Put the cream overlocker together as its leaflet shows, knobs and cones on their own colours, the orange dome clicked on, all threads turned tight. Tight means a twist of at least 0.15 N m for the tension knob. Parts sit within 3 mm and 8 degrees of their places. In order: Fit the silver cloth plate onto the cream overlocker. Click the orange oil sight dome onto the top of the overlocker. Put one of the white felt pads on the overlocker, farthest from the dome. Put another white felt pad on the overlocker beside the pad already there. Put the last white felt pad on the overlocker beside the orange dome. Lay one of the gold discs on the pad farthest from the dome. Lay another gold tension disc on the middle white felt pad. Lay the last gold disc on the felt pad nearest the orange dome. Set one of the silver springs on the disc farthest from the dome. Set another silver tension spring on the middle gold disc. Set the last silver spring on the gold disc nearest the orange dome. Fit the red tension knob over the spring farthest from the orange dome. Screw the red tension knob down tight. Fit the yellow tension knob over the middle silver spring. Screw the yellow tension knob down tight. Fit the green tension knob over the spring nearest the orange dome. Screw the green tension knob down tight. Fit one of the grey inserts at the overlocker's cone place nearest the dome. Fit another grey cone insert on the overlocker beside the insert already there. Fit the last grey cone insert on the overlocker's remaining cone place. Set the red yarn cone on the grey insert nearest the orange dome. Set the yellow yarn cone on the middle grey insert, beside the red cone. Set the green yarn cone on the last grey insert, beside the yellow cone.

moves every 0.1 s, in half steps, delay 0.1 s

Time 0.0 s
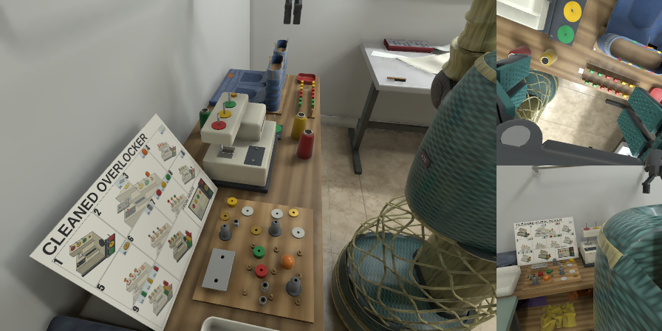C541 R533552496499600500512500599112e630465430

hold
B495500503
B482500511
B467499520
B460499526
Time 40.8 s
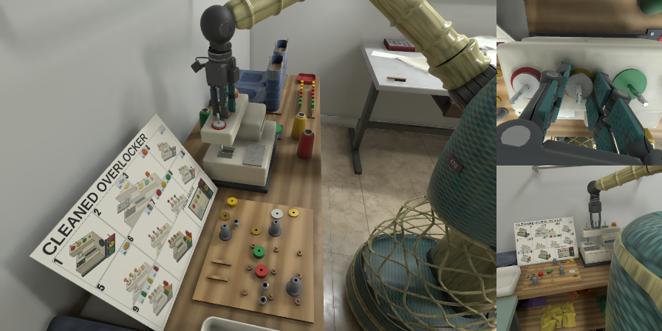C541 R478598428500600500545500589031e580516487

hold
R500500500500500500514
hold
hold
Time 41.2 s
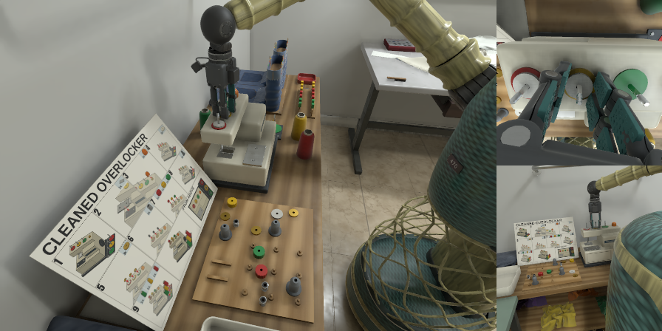C541 R478598428500600500545500589046e580516487

hold
R501496498
R501480498
R501462498
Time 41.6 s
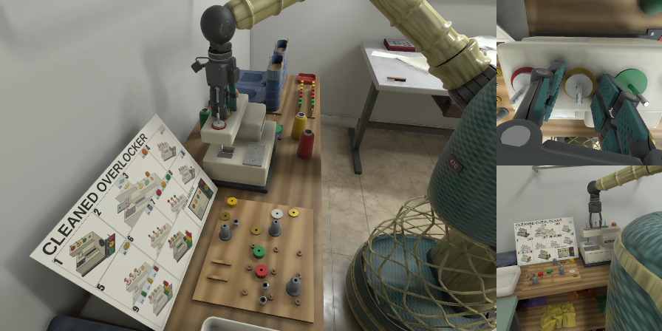C541 R479596428500600500545500589045e581515487

R501446498e510486497
R503440495e511484495
R514450476e512480489
R530466450e513476482
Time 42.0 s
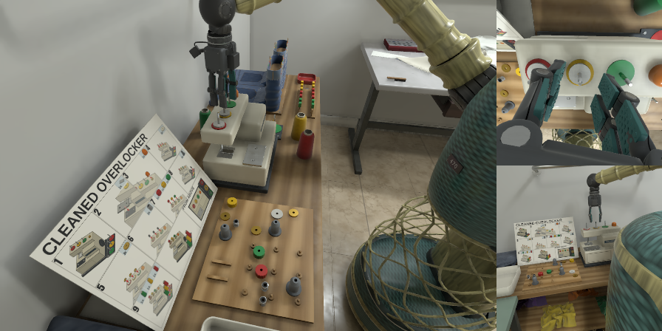C541 R480585426500600500545500589045e583512486

R546482427500498500500e513472478
R555494414e511472474
R560504410500498500500e509474470
R559510409e507476466
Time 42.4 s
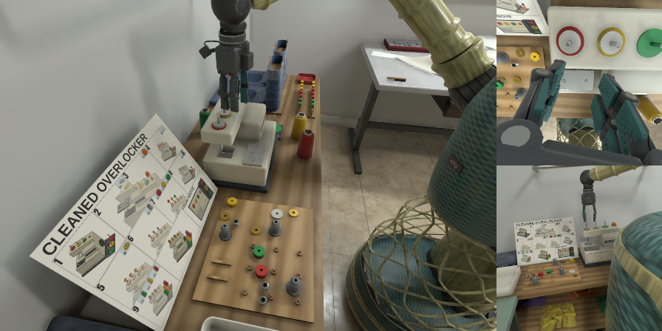C541 R491584409500600500544500590045e586506480

R559514409501496498500e504480463
R559518409e500484461
R558528411498498499500e499486463
R555538414498498499500e495490462
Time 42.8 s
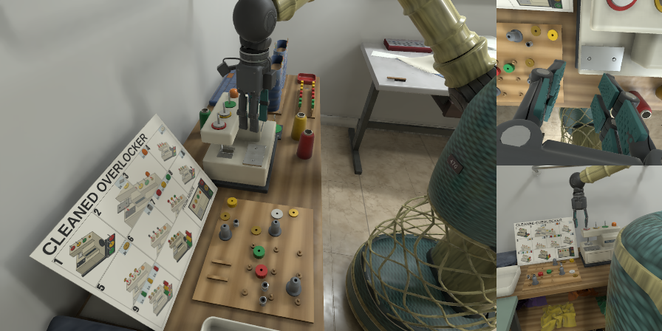C541 R504588390500600501542500591045e586502472

R551552424498498499500e490498461
R545566429498496499500e484506460
R539580442e479514463
R532590451500498500500e473518466
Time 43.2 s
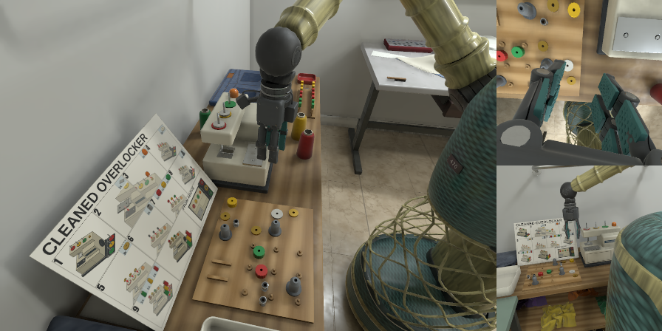C541 R514602375500600500540500592045e583502463

R524598466500498500500e467526470
R517602475e467532474
R510600485497498500500
R506590492
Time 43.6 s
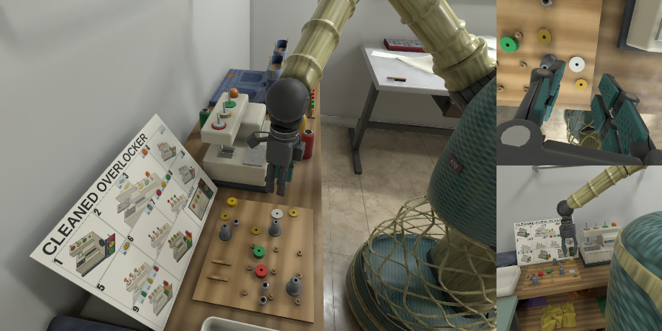C541 R517623369500600500539500592045e576509456

R502568497
R503546500e484520491
R500520500e490512500
R499506502
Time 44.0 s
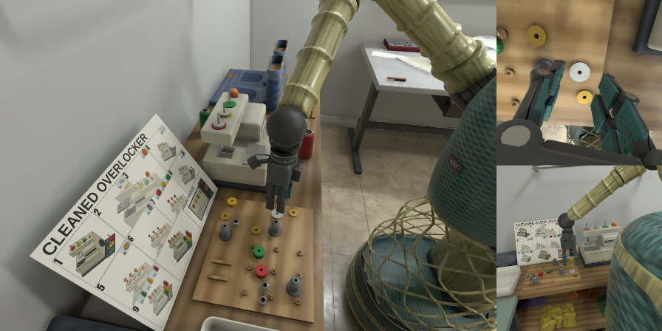C541 R518634369500600500539500592045e573513454

R500498500
hold
R500502500
R500518500
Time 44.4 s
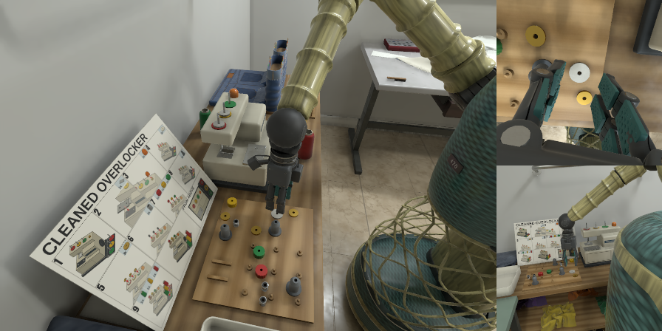C541 R518634369500600500539500592045e573513454

R500538500
R501548498e484522489
R501546498e482524490
R500536500
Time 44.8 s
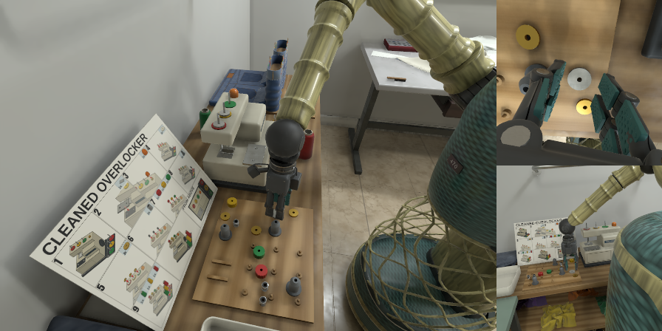C541 R518643368500600500539500592045e570517452

R500524500
R500512500
hold
hold
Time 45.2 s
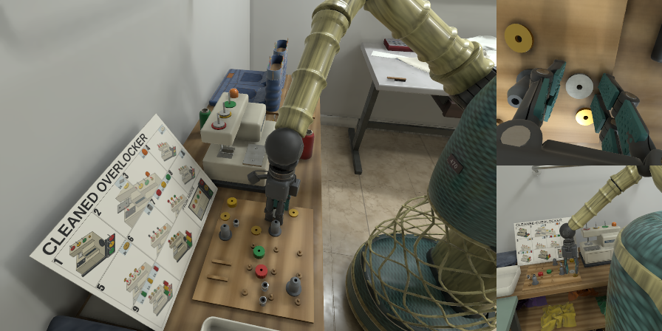C541 R518647369500600500539500592045e569518451

hold
R501500498500500500483
hold
hold
hold
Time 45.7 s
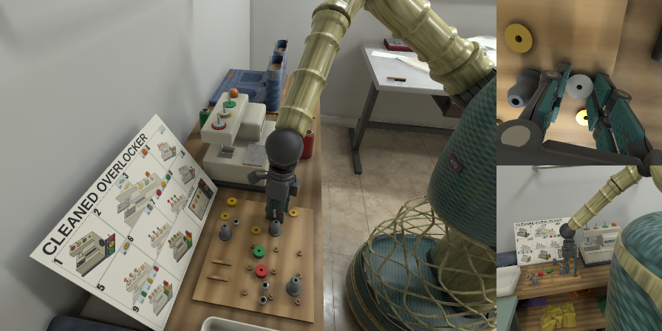C541 R518647368500600500539500592030e569518451

R500490500
R500472500
R499450504e516480516
R500428510e523472526
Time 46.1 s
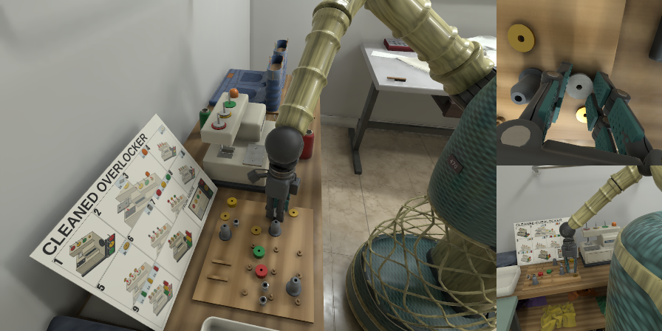C541 R518643368500600500539500592030e571516453

R498414523e532464537
R496404537e538460546
R496404548501502498500e540464555
R493406559e542466559
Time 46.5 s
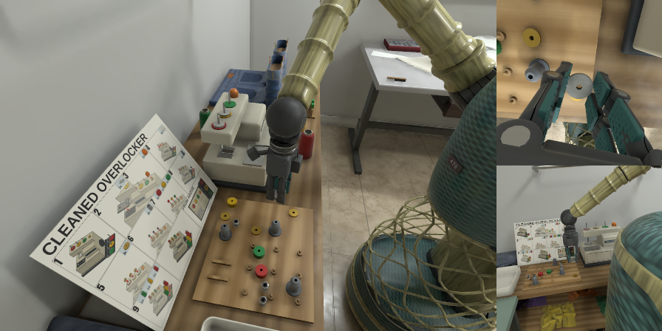C541 R517624374500600500539501592030e578507462

R494410561500502500500e544470560
R494410564500502500500e545472558
R494412564e544474555
R491412565501502498500e542478551
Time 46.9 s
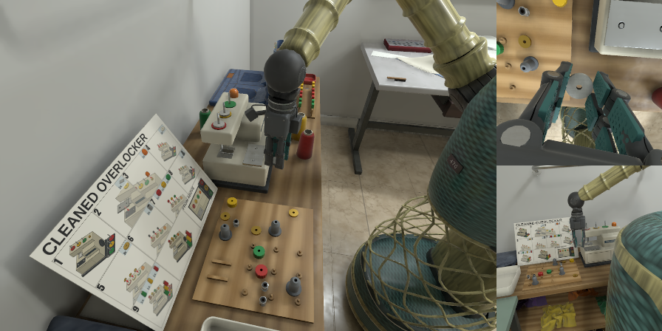C541 R516605388500600499540501592030e588501476

R485420570501504498500e537486548
R472430578e530494548
R460446585502502501500e519504545
R449462586502502501500e510512539
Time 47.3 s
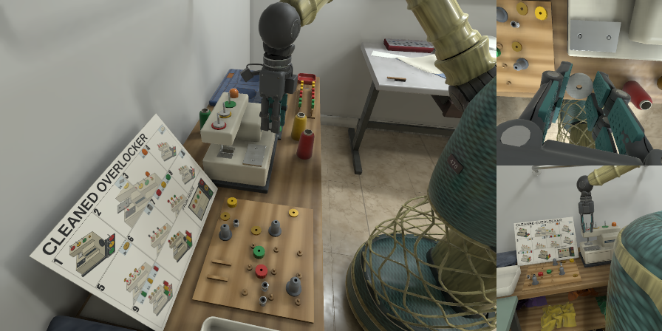C541 R511588404500600499542501591030e595500486

R442476586e499518533
R436486587501504498500e490524528
R432496587e487526522
R430502585502502501500e483530520
